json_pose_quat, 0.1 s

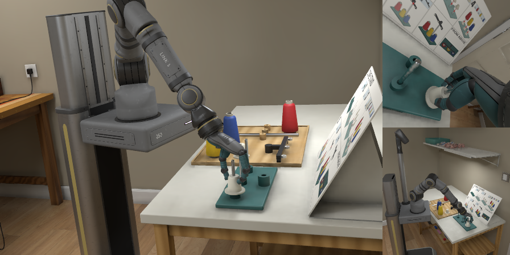R 511 -172 826, 1 -4 -100, 100 -5 1, 27, tips 12 18 104, 18 58 105, 3 58 106. Base. Camera 1057 -1073 1246, -57 78 -26, 82 57 -9
{"arm": {"position": [0.511, -0.172, 0.826], "rotation": [0.016, 0.723, 0.690, -0.011], "gripper": 0.027, "thumb": [0.012, 0.018, 0.104], "index": [0.018, 0.058, 0.105], "middle": [0.003, 0.058, 0.106]}, "base": [0.000, 0.000, 0.000]}

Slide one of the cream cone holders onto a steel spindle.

{"arm": {"position": [0.511, -0.173, 0.849], "gripper": 0.038, "thumb": [0.012, 0.011, 0.104], "index": [0.018, 0.066, 0.105], "middle": [0.003, 0.067, 0.106]}}
